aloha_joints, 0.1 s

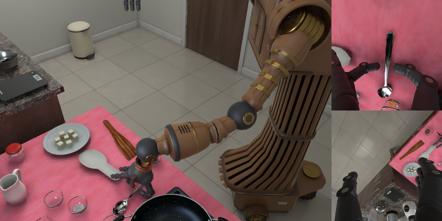R joints 110 -22 6 8 -115 -65, 665 31 528, 0 0 -100, 0 100 0, 126, tips 0 -75 145, 23 74 147, 0 74 147, -23 74 147. L joints 35 32 49 33 -77 -55, 633 552 5, 22 -4 -97, -81 55 -20, 26, tips 0 23 129, 23 -102 130, 0 -21 131, -23 -102 130. Torso joints 771. Camera 485 1210 921, 4 -78 -63, -100 -4 -1
[0.602, 0.564, 0.854, 0.572, -1.347, -0.960, 0.21, 0.000, 0.023, 0.129, 0.023, -0.102, 0.130, 0.000, -0.021, 0.131, -0.023, -0.102, 0.130, 1.926, -0.393, 0.102, 0.147, -2.000, -1.140, 1.00, 0.000, -0.075, 0.145, 0.023, 0.074, 0.147, 0.000, 0.074, 0.147, -0.023, 0.074, 0.147, 0.771]

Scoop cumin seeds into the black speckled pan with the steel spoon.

[0.600, 0.566, 0.859, 0.576, -1.349, -0.958, 0.21, 0.000, 0.023, 0.129, 0.023, -0.103, 0.129, 0.000, -0.021, 0.131, -0.023, -0.103, 0.129, 1.925, -0.393, 0.106, 0.146, -2.001, -1.139, 1.00, 0.000, -0.075, 0.145, 0.023, 0.074, 0.147, 0.000, 0.074, 0.147, -0.023, 0.074, 0.147, 0.771]
